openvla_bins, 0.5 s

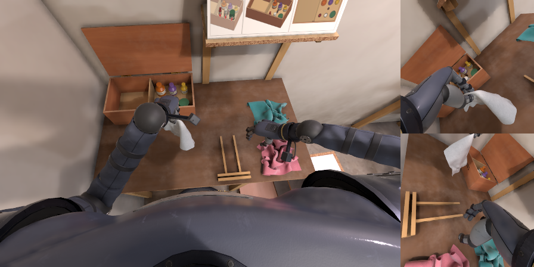R 236 29 697, -1 40 92, -82 -53 22, 40, tips 15 19 124, 23 74 125, 7 74 125, -10 40 66, -21 39 59. L -93 -60 607, 0 37 93, -9 92 -37, 0, tips 14 -33 125, 24 -48 125, 6 -49 125, -10 -43 56, -22 -42 51. Base. Head -6 66. Camera 781, 0 -41 -91

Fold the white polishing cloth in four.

128 128 128 128 128 128 107 128 128 128 128 128 128 128 128 128 128 128 128 128 128 128 99 128 128 130 113 93 0 128 128 128 128 128 128 128 128 128 128 128 128 128 128 128 128 128 128 128 128
